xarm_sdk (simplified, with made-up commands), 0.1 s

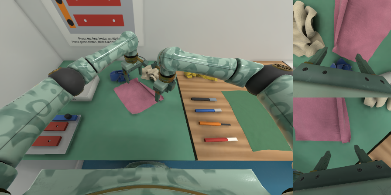R 474 -82 877, -1 0 -100, 74 -67 -1, 75. L 618 76 869, 1 0 -100, -69 72 -1, 90. Base. Head 0 55. Camera 168 0 1290, 57 0 -82, 0 -100 0
right.set_servo_cartesian([474.4, -82.3, 876.6, -179.4, 0.2, 47.7])
right.set_gripper_position(580)
left.set_servo_cartesian([618.1, 75.8, 868.6, -179.7, 0.2, -136.2])
left.set_gripper_position(695)
base.move(0.0, 0.0, 0.0)
head.move(-0.1, 55.0)

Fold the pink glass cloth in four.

right.set_servo_cartesian([476.9, -78.4, 875.0, -179.7, -0.1, 47.7])
right.set_gripper_position(271)
left.set_servo_cartesian([615.7, 78.7, 866.9, -179.7, 0.2, -136.2])
left.set_gripper_position(618)
base.move(0.0, 0.1, 0.0)
head.move(-0.2, 55.1)
